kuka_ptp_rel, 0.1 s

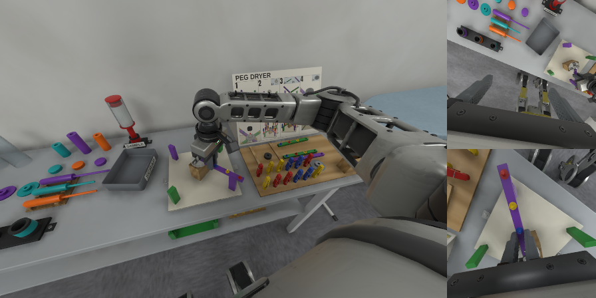R joints 75 37 -81 107 79 -93 34, 415 -126 96, 0 0 -100, -57 82 0, 13. L joints 142 37 -116 79 -52 106 -142, 437 230 425, 0 0 -100, 0 -100 0, 110. Torso joints 380. Base. Head -24 45. Camera 114 -33 475, 65 -29 -71, -41 -91 0

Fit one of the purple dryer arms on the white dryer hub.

R: GRIP(23.7)
